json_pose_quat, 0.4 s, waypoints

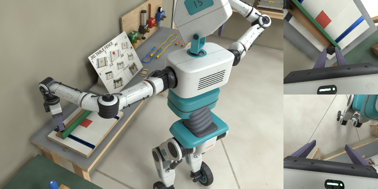R 310 -340 292, -1 0 -100, 0 100 0, 128. L 202 729 84, 1 1 -100, -100 3 -1, 36. Base. Camera -721 755 965, 68 -37 -63, -48 -88 0
{"right": {"position": [0.310, -0.340, 0.292], "rotation": [0.003, 0.001, -1.000, -0.001], "gripper": 0.128}, "left": {"position": [0.202, 0.729, 0.084], "rotation": [0.004, -0.698, 0.716, 0.000], "gripper": 0.036}, "base": [0.000, 0.000, 0.000]}

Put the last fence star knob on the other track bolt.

{"left": {"position": [0.202, 0.728, 0.083], "rotation": [-0.002, -0.332, 0.943, 0.000], "gripper": 0.026}}
